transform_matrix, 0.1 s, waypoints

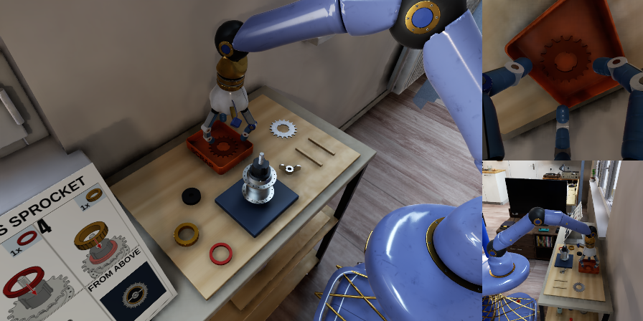R 640 -27 69, 8 0 -100, 98 20 8, 78, tips 0 -47 146, 40 23 146, -41 23 146. Camera 311 477 635, 32 -58 -75, -86 -51 2
matrix: -0.201 0.976 0.083 0.640 0.979 0.202 0.001 -0.027 -0.016 0.082 -0.997 0.069; gripper: 0.078; thumb: 0.000 -0.047 0.146; index: 0.040 0.023 0.146; middle: -0.041 0.023 0.146

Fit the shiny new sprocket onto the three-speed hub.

matrix: -0.269 0.904 0.333 0.584 0.950 0.306 -0.063 -0.095 -0.158 0.299 -0.941 0.082; gripper: 0.085; thumb: 0.000 -0.050 0.146; index: 0.044 0.025 0.146; middle: -0.043 0.025 0.146
